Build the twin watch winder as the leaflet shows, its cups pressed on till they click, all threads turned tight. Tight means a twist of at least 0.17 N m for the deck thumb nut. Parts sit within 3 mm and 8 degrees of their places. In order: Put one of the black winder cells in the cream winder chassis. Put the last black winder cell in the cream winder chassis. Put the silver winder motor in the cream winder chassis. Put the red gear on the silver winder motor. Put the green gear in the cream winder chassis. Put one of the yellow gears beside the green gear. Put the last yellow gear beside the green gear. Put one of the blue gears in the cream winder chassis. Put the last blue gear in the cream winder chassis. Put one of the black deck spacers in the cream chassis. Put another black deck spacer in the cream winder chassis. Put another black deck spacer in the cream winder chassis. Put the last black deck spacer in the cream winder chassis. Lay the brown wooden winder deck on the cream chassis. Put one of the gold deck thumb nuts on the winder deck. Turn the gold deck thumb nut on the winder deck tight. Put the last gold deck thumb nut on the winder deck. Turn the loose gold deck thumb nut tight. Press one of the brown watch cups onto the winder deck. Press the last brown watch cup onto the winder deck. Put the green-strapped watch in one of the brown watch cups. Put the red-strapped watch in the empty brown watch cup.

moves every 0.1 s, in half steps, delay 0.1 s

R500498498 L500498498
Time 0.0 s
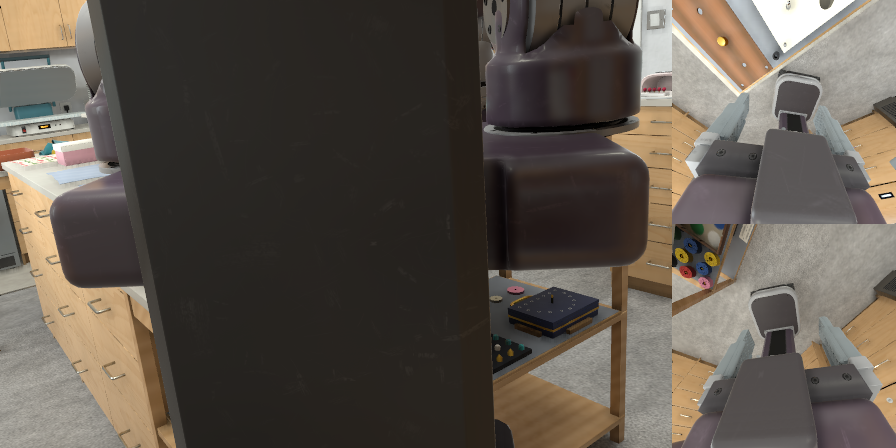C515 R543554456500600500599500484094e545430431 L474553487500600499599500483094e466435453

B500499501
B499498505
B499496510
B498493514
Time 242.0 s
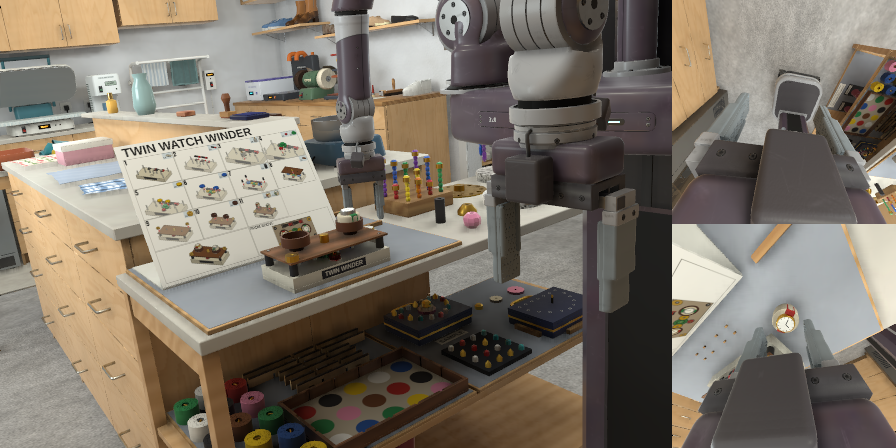C515 R509585563500600499599500510054e518458553 L544553375501600501440500580094e572435394

hold
hold
R502506500500502500500
R502514500
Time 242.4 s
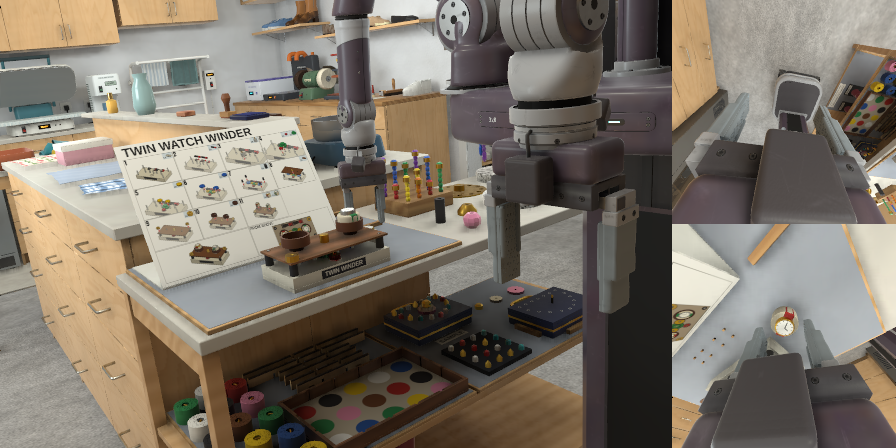C515 R509586564500600500600500509054e518460553 L544553375501600501440500580094e572435394

R502518498
R502518498
R502516500
R502516498
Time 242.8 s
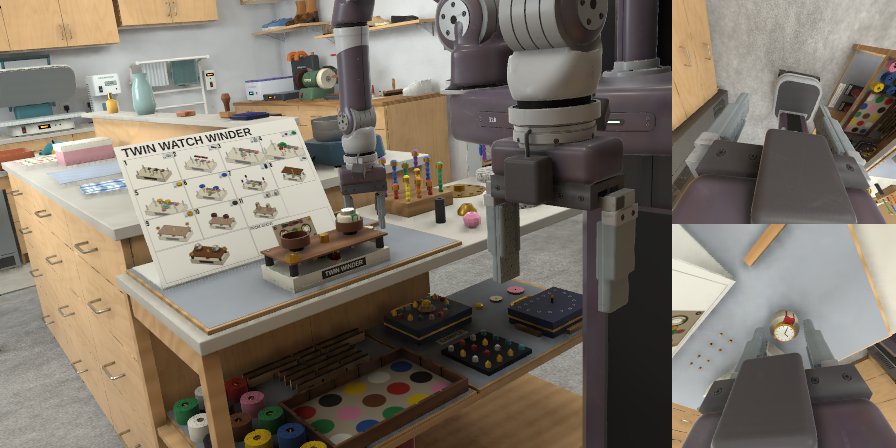C515 R509590564500600500600500509054e517463554 L544553375501600501440500580094e572435394

R502512498
R500506500
hold
hold
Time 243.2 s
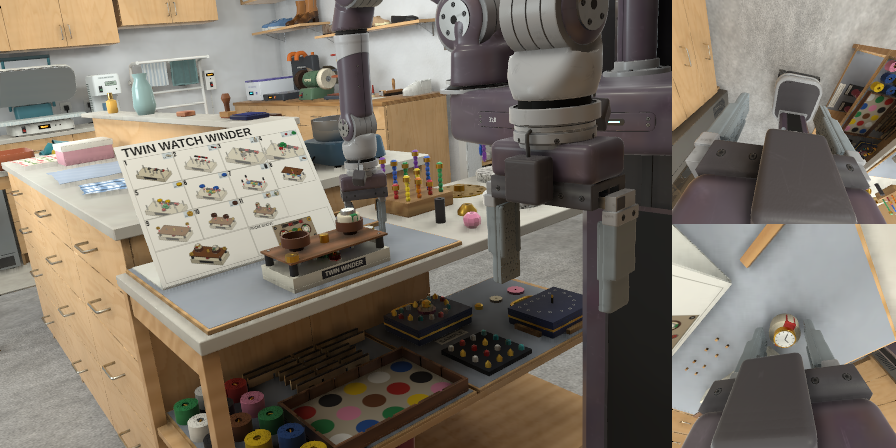C515 R509593564500600500600500509054e516466555 L544553375501600501440500580094e572435394

R502498498500500500497
hold
R502498500500500500497
R502498500500500500497
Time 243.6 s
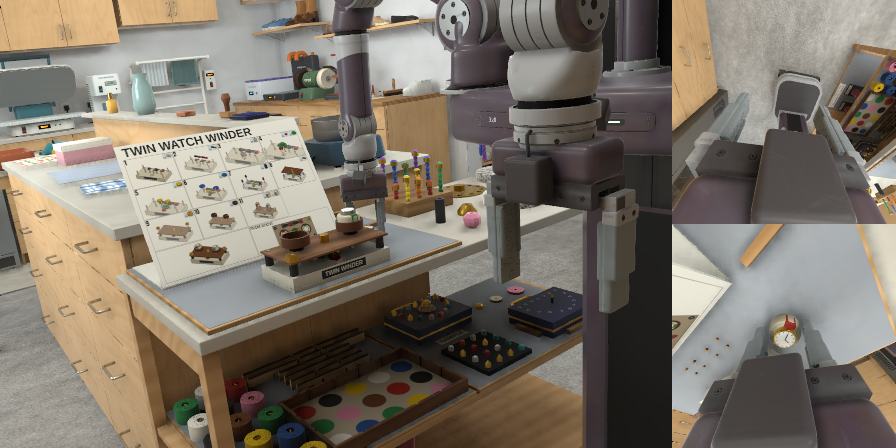C515 R509593564500600500600500509050e516466555 L544553375501600501440500580094e572435394

R502498498500500500497
R502498498500500500497
R502498500502500500497
R502498500502500500497
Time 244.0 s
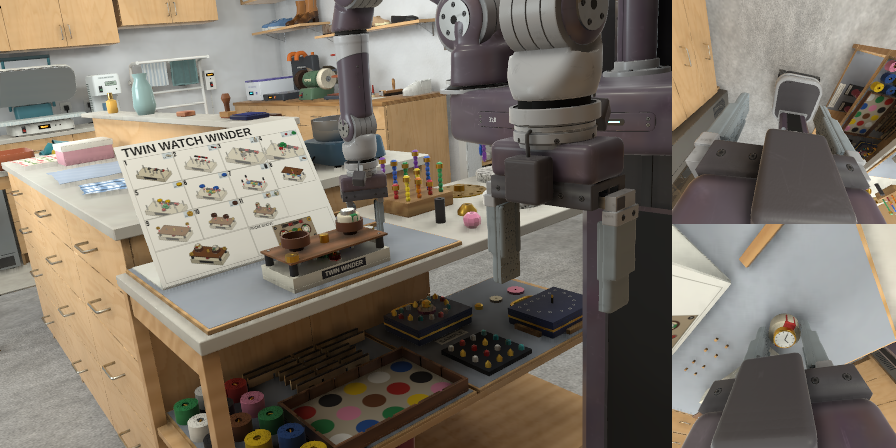C515 R510593564500600500600500509044e516466555 L544553375501600501440500580094e572435394

R500498500500500500497
R500498498500500500497
R502498498500500500497
R502498498500500500497
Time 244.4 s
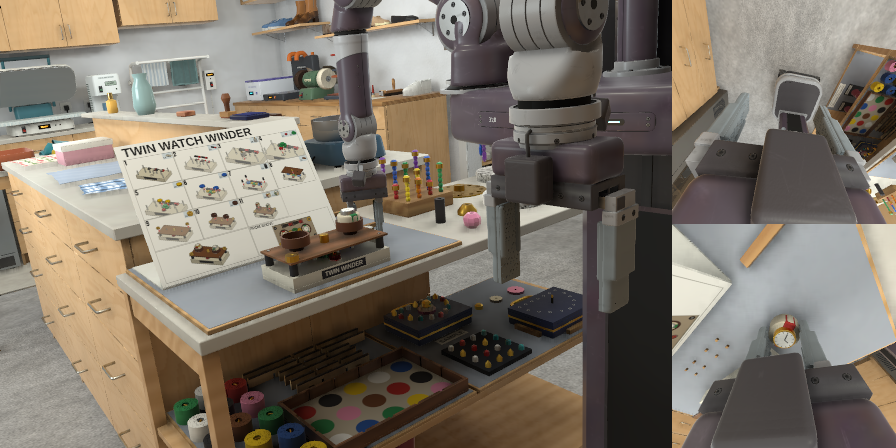C515 R509593564500600500600500509042e516466555 L544553375501600501440500580094e572435394

R502498500
R502498500500500500497
hold
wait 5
R504486499
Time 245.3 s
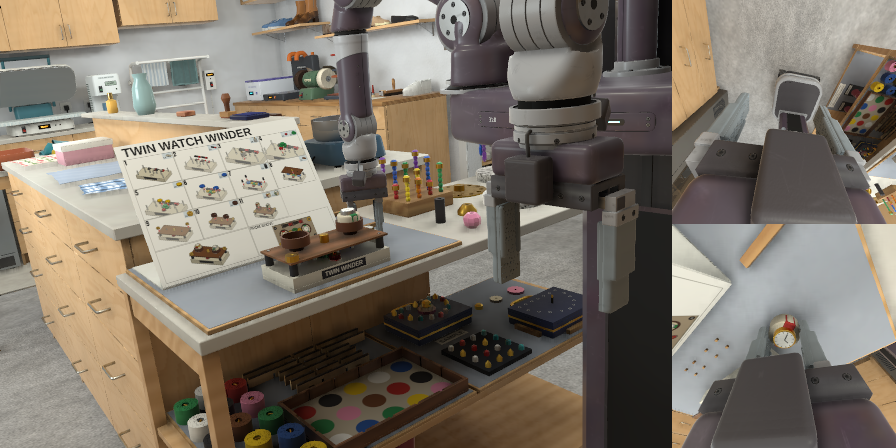C515 R509593564500600500600500509042e516466555 L544553375501600501440500580094e572435394

R504472499
R502452498500496500500
R501434496500490500500
R490422486500476500500
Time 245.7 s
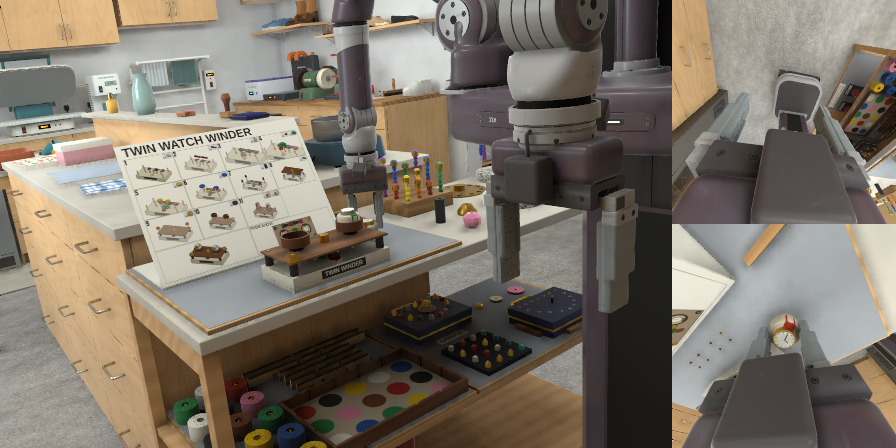C515 R510585563500600500599500511042e518457552 L544553375501600501440500580094e572435394

R480418471500462500500
R468426453500456500500
R456440439498456500500
R448458430498456500500
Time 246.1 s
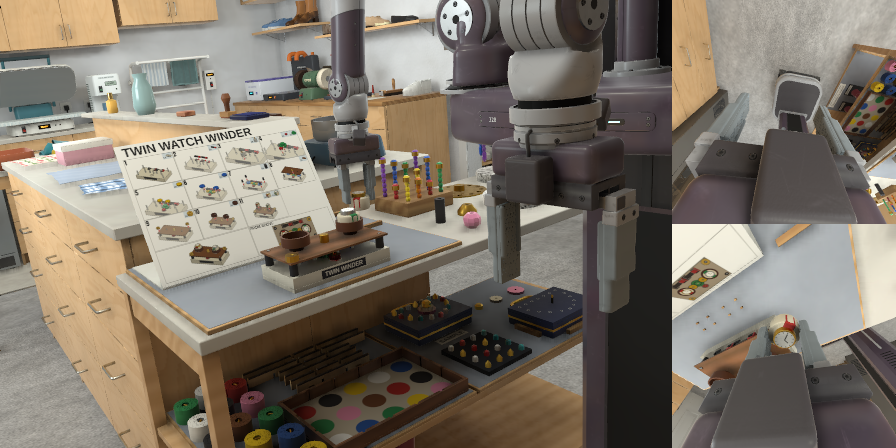C515 R505570558500600501594500534042e518445544 L544553375501600500440500580094e572435394

R444470425498454500500
R444480423500454500500
R443488421500454500500
R443496419498456502500
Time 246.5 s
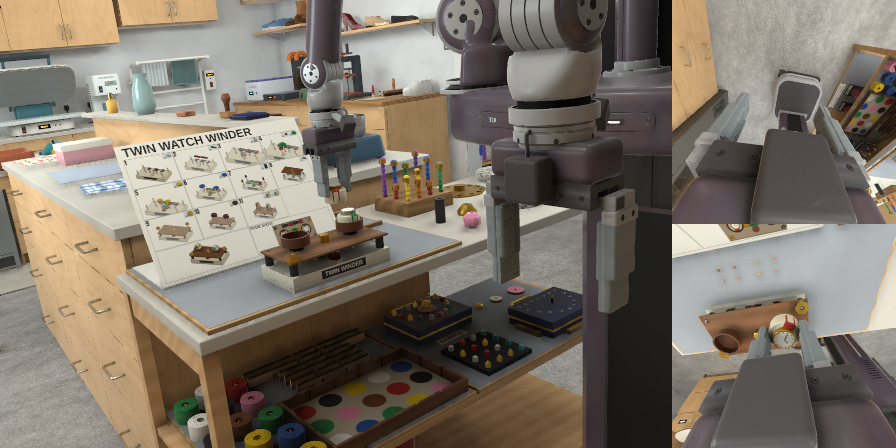C515 R493563542500600501577499563042e511439530 L544553375501600500440500580094e572435394

R443502421498456502500
R446510425498458502500
R451518434498462502500
R465522450498468500500
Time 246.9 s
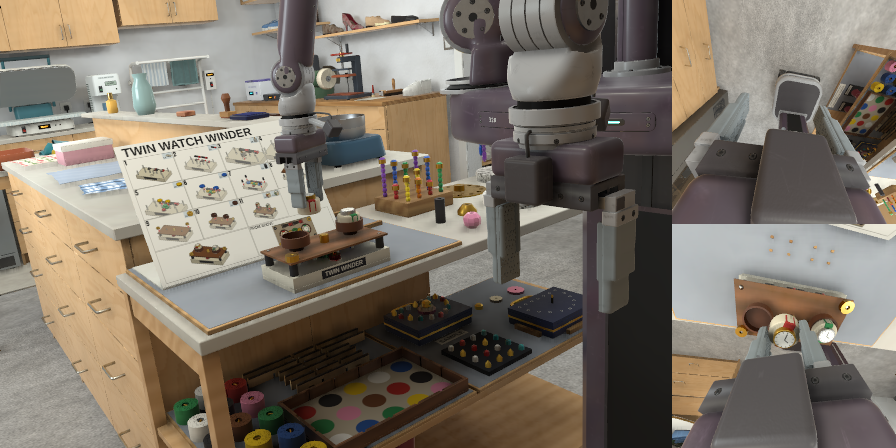C515 R481564526500600500553500585042e504441518 L544553375501600501440500580094e572435394

R480522469500478500500
R492514485500488502500
hold
hold
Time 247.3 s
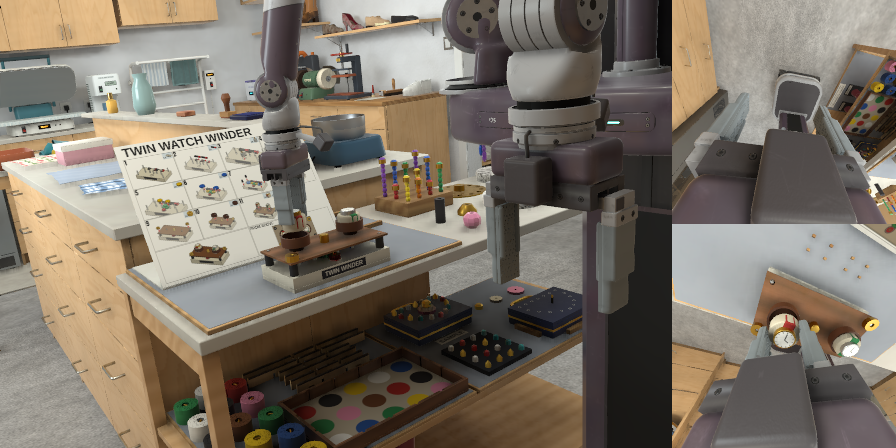C515 R475569518500600500537500593042e499445513 L544553375501600501440500580094e573435394

hold
R502500500
R500504502500502500500
R502510502
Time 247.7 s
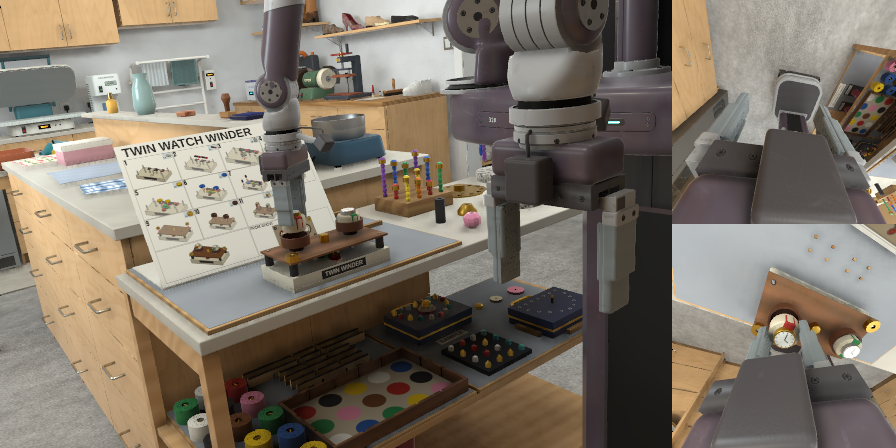C515 R475569518500600500537500593042e499445513 L544553375501600501440500580094e572435394

R502514500
R502518498
R502520498
R502514500
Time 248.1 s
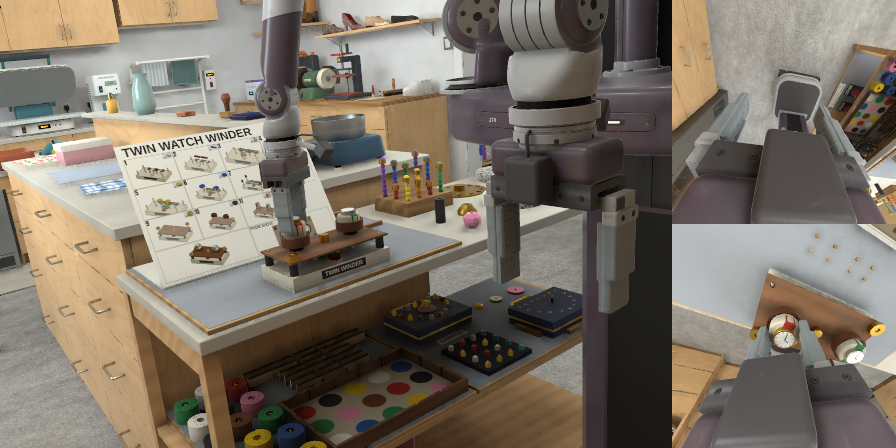C515 R475572518500600500538500593042e497448513 L544553375501600501440500580094e572435394

R502506500
hold
hold
R502500498500500500507
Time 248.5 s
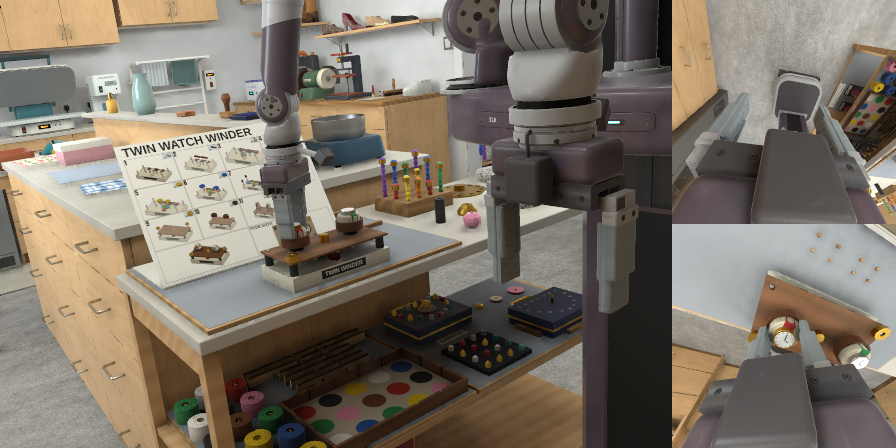C515 R475575518500600500538500593042e496450513 L544553375501600501440500580094e572435394

hold
hold
hold
R504490501
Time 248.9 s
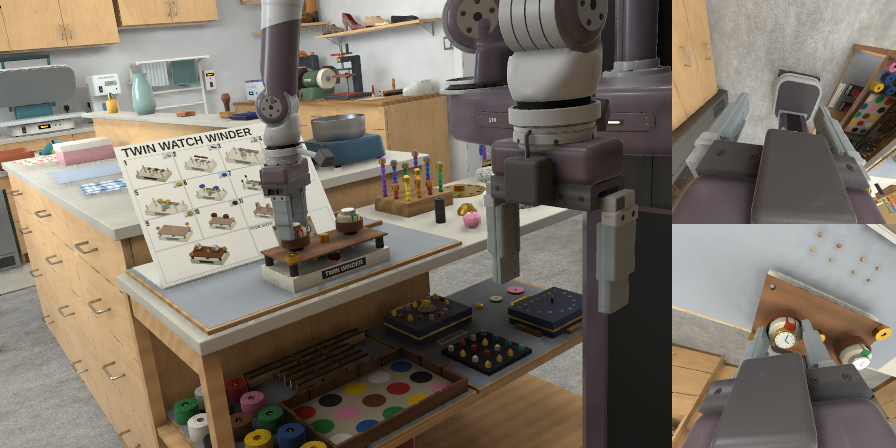C515 R475575518500600500538500593049e495451513 L544553375501600501440500580094e572435394

R504480501
R504466499
R505454497
R507448491500500500540
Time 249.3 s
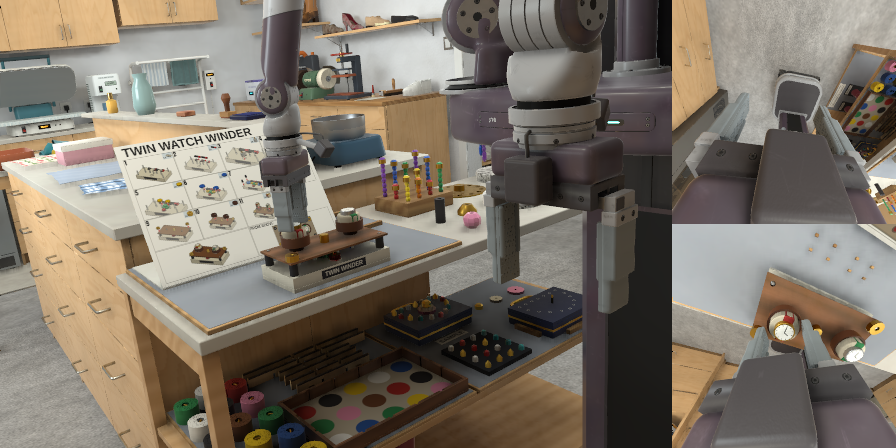C515 R475568518500600500538500593049e499445512 L544553375501600501440500580094e572435394

R514450484500500500540
R519452479498500500540
R520452475
R520456475500500500500
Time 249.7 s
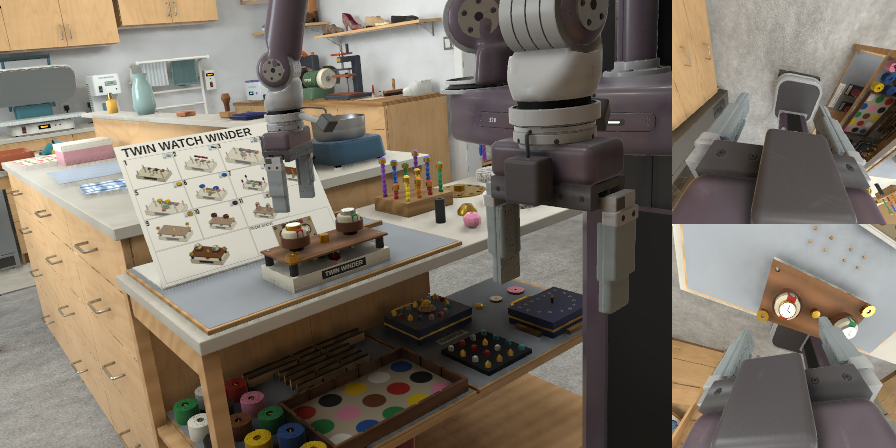C515 R478559514500600500538500592094e504438510 L544553375501600501440500580094e572435394

R517464478
R512476484
hold
R504498499
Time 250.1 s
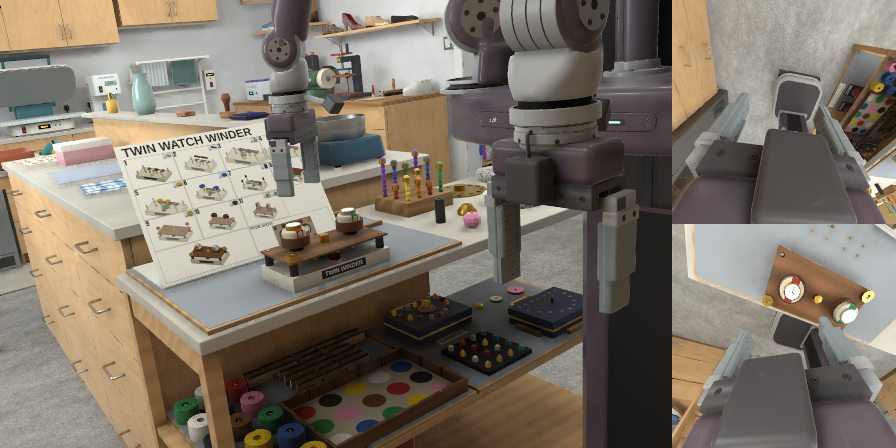C515 R481552510499600500538500592094e510431506 L544553375501600501440500580094e572435394

hold
hold
hold
hold
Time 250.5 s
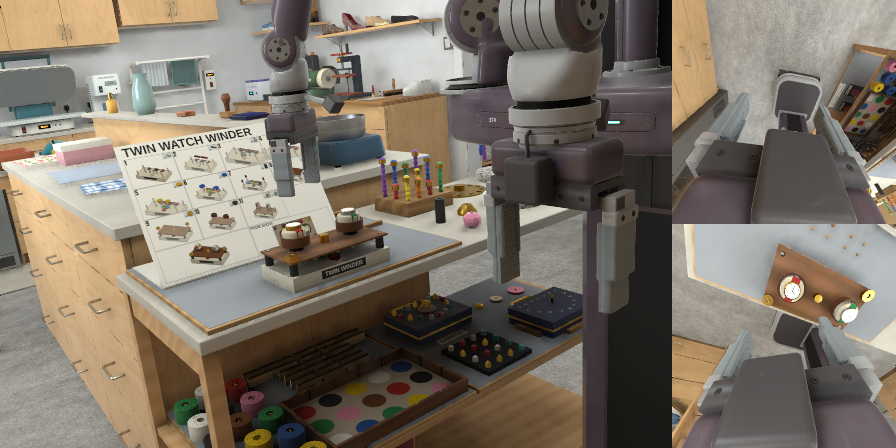C515 R481552510500600500538500592094e510431506 L544553375501600501440500580094e572435394

hold
hold
hold
hold
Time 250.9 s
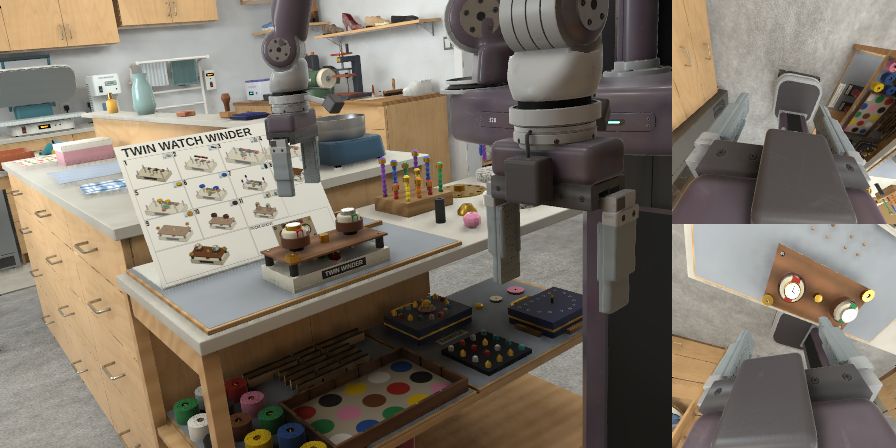C515 R481553510500600500538500592094e510431506 L544553375501600501440500580094e572435394

hold
